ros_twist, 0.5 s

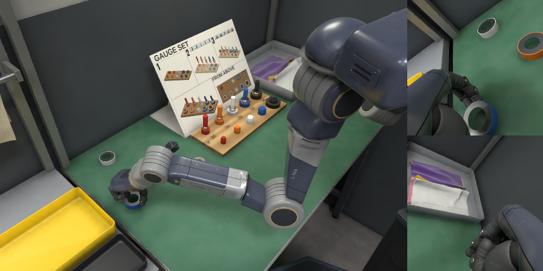R 450 -298 1092, 9 0 -100, 100 -4 9, 0, tips 21 44 80, 17 48 124, 6 43 74, -10 40 66, -22 39 60. L 315 577 863, 1 1 -100, -78 -63 -2, 45, tips 15 -15 124, 24 -74 125, 6 -75 125, -10 -41 57, -21 -40 52. Base. Camera -311 602 1602, 71 -27 -65, -36 -93 0

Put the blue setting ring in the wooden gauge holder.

right_twist: {linear: {x: 0.000, y: 0.000, z: 0.000}, angular: {x: 0.00, y: 0.00, z: 0.00}}
right_gripper: {position: 0.000}
right_thumb: {thumb_x: 0.000, thumb_y: 0.000, thumb_z: 0.000}
right_index: {index_x: 0.000, index_y: 0.000, index_z: 0.000}
right_middle: {middle_x: 0.000, middle_y: 0.000, middle_z: 0.000}
right_ring: {ring_x: 0.000, ring_y: 0.000, ring_z: 0.000}
right_little: {little_x: 0.000, little_y: 0.000, little_z: 0.000}
left_twist: {linear: {x: 0.020, y: -0.058, z: 0.097}, angular: {x: 0.00, y: 0.00, z: -0.07}}
left_gripper: {position: 0.030}
left_thumb: {thumb_x: 0.000, thumb_y: 0.000, thumb_z: 0.000}
left_index: {index_x: 0.000, index_y: 0.000, index_z: 0.000}
left_middle: {middle_x: 0.000, middle_y: 0.000, middle_z: 0.000}
left_ring: {ring_x: -0.001, ring_y: -0.002, ring_z: -0.001}
left_little: {little_x: -0.001, little_y: -0.003, little_z: -0.002}
cmd_vel: {linear: {x: 0.000, y: 0.000}, angular: {z: 0.000}}
